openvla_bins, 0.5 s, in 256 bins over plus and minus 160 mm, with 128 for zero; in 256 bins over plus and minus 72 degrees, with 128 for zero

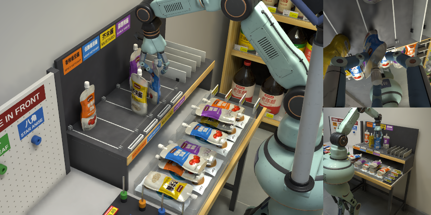R -16 -153 1701, 13 77 63, 95 -28 15, 40, tips 0 -28 146, 25 14 146, -24 14 146. Base. Camera 1214, 4 -80 -60

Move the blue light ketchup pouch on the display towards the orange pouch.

128 129 129 128 128 128 56 128 131 128 125 126 128 131 126 128 128 128 128
